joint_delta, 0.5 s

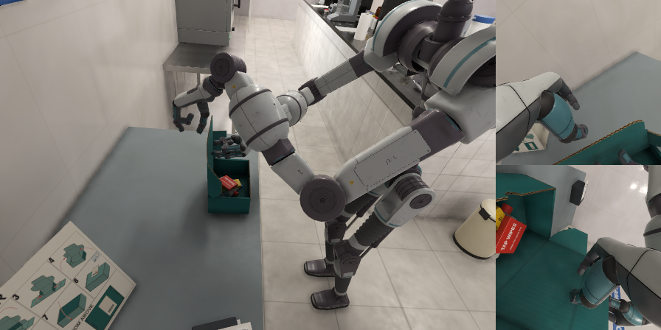R joints 37 38 -56 117 -9 -30 -29, 672 -6 1003, 98 -3 -21, 3 100 0, 22, tips 21 28 153, 22 88 155, 8 54 93. L joints 56 12 -37 98 15 -96 36, 764 1 1086, 4 0 -100, -100 4 -4, 23, tips 22 -28 153, 22 -88 154, 9 -54 93. Torso joints 560. Base. Camera 637 792 1575, -8 -77 -63, -100 4 8

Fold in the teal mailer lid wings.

R500503500501503502501501t500500500i500500500m500500500 L496497496500493506504499t500500500i500500500m500500499 B500500500
